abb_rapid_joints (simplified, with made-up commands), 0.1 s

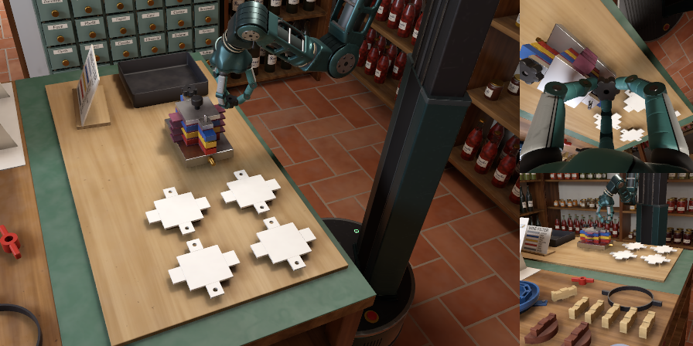R joints -27 9 116 -42 -110 -121, 411 93 165, 0 0 -100, -61 79 0, 29, tips 0 -23 151, 20 11 150, -20 11 151. Torso joints 811. Base. Camera 363 1169 856, -3 -76 -65, -100 -1 6
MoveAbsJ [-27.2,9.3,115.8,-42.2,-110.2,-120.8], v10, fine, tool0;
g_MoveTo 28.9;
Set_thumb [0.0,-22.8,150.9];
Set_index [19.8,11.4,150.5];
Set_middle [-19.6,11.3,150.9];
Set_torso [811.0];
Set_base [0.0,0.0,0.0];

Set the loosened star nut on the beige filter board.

MoveAbsJ [-26.2,2.3,115.1,-40.8,-104.8,-115.5], v300, fine, tool0;
g_MoveTo 14.3;
Set_thumb [0.0,-13.6,146.9];
Set_index [8.1,4.2,144.5];
Set_middle [-7.1,3.6,145.0];
